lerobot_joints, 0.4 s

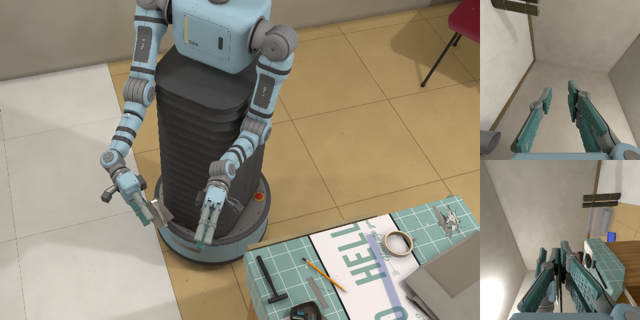R joints 39 -11 36 -86 52 -16, 582 83 204, 51 86 2, -4 4 -100, 2. L joints 15 0 93 -35 -25 -47, 604 266 257, 97 24 -4, 0 19 98, 29. Torso joints 323. Camera 1316 634 1603, -58 -23 -78, -44 90 6
{"right_j1.pos": 39.0, "right_j2.pos": -11.1, "right_j3.pos": 36.2, "right_j4.pos": -86.0, "right_j5.pos": 51.7, "right_j6.pos": -15.7, "right_grip.pos": 1, "left_j1.pos": 15.5, "left_j2.pos": -0.4, "left_j3.pos": 93.4, "left_j4.pos": -34.6, "left_j5.pos": -25.4, "left_j6.pos": -47.4, "left_grip.pos": 24, "t1.pos": 323.0}

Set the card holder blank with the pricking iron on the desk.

{"right_j1.pos": 38.9, "right_j2.pos": -11.1, "right_j3.pos": 36.4, "right_j4.pos": -86.0, "right_j5.pos": 51.7, "right_j6.pos": -15.7, "right_grip.pos": 0, "left_j1.pos": 3.6, "left_j2.pos": 11.3, "left_j3.pos": 88.0, "left_j4.pos": -37.3, "left_j5.pos": 13.1, "left_j6.pos": -42.3, "left_grip.pos": 24, "t1.pos": 323.0}
